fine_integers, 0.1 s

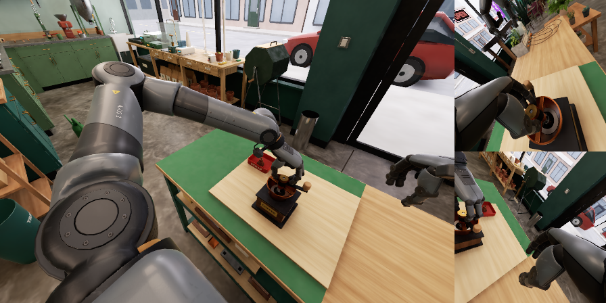R 568 -99 1136, 0 -1 -100, 90 44 -1, 42, tips 17 18 124, 26 75 125, 6 76 125, -13 40 67. L 531 157 1017, 0 1 -100, -44 90 0, 35, tips 17 -20 123, 26 -72 125, 6 -71 124, -13 -41 61. Camera 114 55 1470, 57 49 -66, 66 -75 0
56810,-9892,113649,16627,26625,-137,4150,1677,1754,12381,2612,7544,12514,560,7565,12477,-1309,4010,6671,53064,15670,101737,-7001,30580,78,3505,1701,-2020,12315,2584,-7232,12461,560,-7118,12404,-1333,-4136,6085

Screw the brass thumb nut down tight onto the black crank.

56792,-9905,113656,16626,26619,-133,4187,1688,1763,12383,2624,7537,12517,560,7583,12482,-1313,4010,6681,53009,15611,101822,-11181,29276,-32,3580,1713,-1982,12282,2548,-7253,12458,560,-7144,12427,-1338,-4053,6536
